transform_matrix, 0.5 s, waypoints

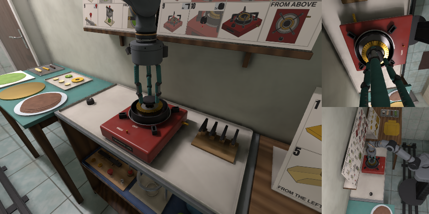R 633 -60 148, 1 0 -100, -82 -58 -1, 53. Base. Camera 250 -372 434, 69 46 -56, 56 -83 0
matrix: 0.579 -0.816 0.006 0.633 -0.816 -0.579 0.001 -0.060 0.003 -0.006 -1.000 0.148; gripper: 0.053
base: 0.000 0.000 0.000

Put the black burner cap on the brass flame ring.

matrix: 0.578 -0.816 0.000 0.632 -0.816 -0.578 -0.005 -0.061 0.004 0.003 -1.000 0.139; gripper: 0.043
